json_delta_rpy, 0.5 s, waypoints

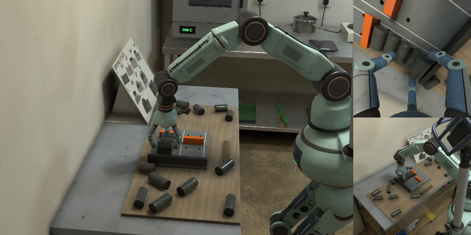R 568 101 88, 1 -15 -99, 0 99 -15, 78, tips 0 -47 147, 41 24 147, -41 24 147. Base. Camera 374 1714 993, 9 -89 -44, -99 -10 2

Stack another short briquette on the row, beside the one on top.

{"arm": {"position": {"x": -9.0, "y": -34.1, "z": 35.0}, "rotation": {"roll": -0.4, "pitch": 0.2, "yaw": -4.4}, "grip": 0.56, "thumb": {"thumb_x": 0.0, "thumb_y": -0.3, "thumb_z": 0.0}, "index": {"index_x": 0.5, "index_y": 0.4, "index_z": 0.0}, "middle": {"middle_x": -0.8, "middle_y": 0.8, "middle_z": 0.3}}}
